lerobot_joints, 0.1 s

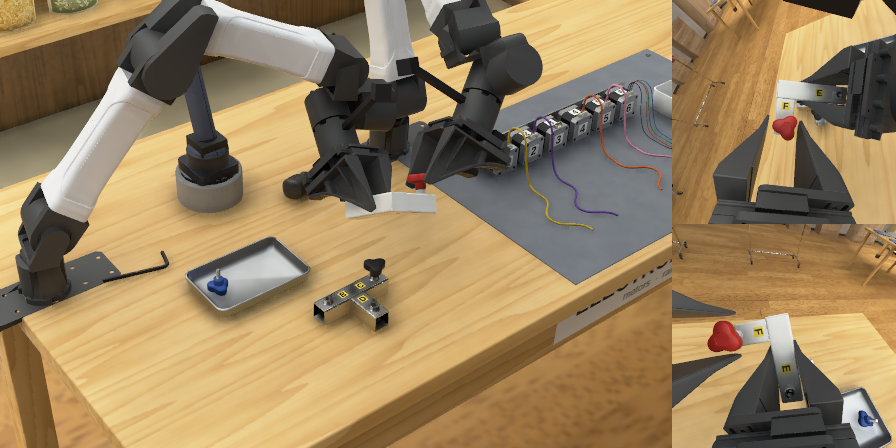R joints 76 38 77 77 152 -100, 324 62 145, 84 -31 -45, -14 -92 37, 25. L joints 6 -19 139 18 46 98, 336 120 169, 41 -75 -52, -80 -2 -60, 38. Camera 1216 -700 986, -63 49 -60, 60 80 2
{"right_j1.pos": 76.4, "right_j2.pos": 38.5, "right_j3.pos": 77.4, "right_j4.pos": 76.6, "right_j5.pos": 152.4, "right_j6.pos": -100.2, "right_grip.pos": 33, "left_j1.pos": 6.0, "left_j2.pos": -19.1, "left_j3.pos": 138.5, "left_j4.pos": 17.7, "left_j5.pos": 45.7, "left_j6.pos": 98.1, "left_grip.pos": 50}

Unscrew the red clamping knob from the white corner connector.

{"right_j1.pos": 76.4, "right_j2.pos": 38.5, "right_j3.pos": 77.4, "right_j4.pos": 76.6, "right_j5.pos": 152.4, "right_j6.pos": -100.2, "right_grip.pos": 19, "left_j1.pos": 6.1, "left_j2.pos": -15.9, "left_j3.pos": 133.4, "left_j4.pos": 25.3, "left_j5.pos": 45.7, "left_j6.pos": 87.7, "left_grip.pos": 53}
